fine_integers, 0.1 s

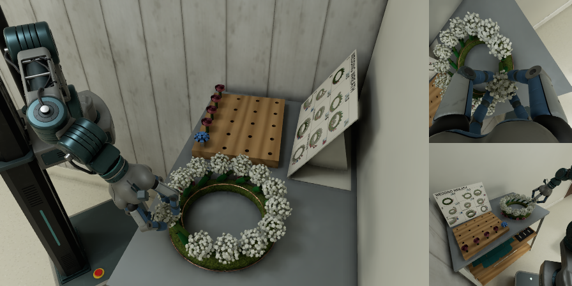R 132 -603 142, 43 -26 -86, -69 52 -50, 44, tips 0 -30 156, 32 0 157, 0 34 157, -31 0 157. Base. Camera -19 -1117 796, 38 66 -65, 86 -51 -2
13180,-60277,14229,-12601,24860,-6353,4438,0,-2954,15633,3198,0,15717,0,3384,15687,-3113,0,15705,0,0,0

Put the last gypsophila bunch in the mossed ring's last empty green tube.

13070,-60640,13614,-11813,25145,-6237,2988,0,-1462,15035,844,0,14682,-200,1183,14786,-1403,0,15072,-1,-1,-1
